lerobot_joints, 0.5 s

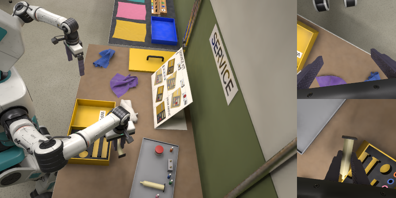R joints -9 122 2 103 -61 76 -63, 385 -460 99, 0 -1 -100, -97 26 0, 23. L joints 117 20 -93 88 -64 97 -111, 437 55 184, 0 0 -100, 0 100 0, 128. Torso joints 237. Base. Camera 61 -891 1131, 47 44 -77, 78 -61 13
{"right_j1.pos": -8.9, "right_j2.pos": 121.8, "right_j3.pos": 1.9, "right_j4.pos": 103.0, "right_j5.pos": -60.9, "right_j6.pos": 76.3, "right_j7.pos": -62.6, "right_grip.pos": 18, "left_j1.pos": 117.3, "left_j2.pos": 19.6, "left_j3.pos": -93.0, "left_j4.pos": 88.2, "left_j5.pos": -64.4, "left_j6.pos": 96.9, "left_j7.pos": -110.5, "left_grip.pos": 100, "t1.pos": 237.1, "forward.pos": 0.0, "left.pos": 0.0, "turn_left.pos": 0.0}

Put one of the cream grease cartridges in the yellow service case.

{"right_j1.pos": -3.6, "right_j2.pos": 126.4, "right_j3.pos": -1.3, "right_j4.pos": 115.2, "right_j5.pos": -58.1, "right_j6.pos": 71.3, "right_j7.pos": -35.8, "right_grip.pos": 13, "left_j1.pos": 117.3, "left_j2.pos": 19.6, "left_j3.pos": -93.0, "left_j4.pos": 88.2, "left_j5.pos": -64.5, "left_j6.pos": 96.9, "left_j7.pos": -110.5, "left_grip.pos": 100, "t1.pos": 237.1, "forward.pos": 0.0, "left.pos": 0.0, "turn_left.pos": 0.0}
